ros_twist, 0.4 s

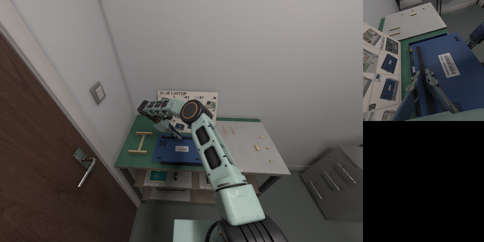R 573 176 89, -1 -64 -77, -100 1 0, 13. Base. Head 2 43. Camera 3 138 754, 73 3 -68, 3 -100 0

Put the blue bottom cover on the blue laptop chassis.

twist: {linear: {x: 0.052, y: -0.102, z: -0.042}, angular: {x: 0.02, y: 0.00, z: 0.00}}
gripper: {position: 0.008}
cmd_vel: {linear: {x: 0.000, y: 0.000}, angular: {z: 0.000}}
head: {pan: 0.00, tilt: 0.00}
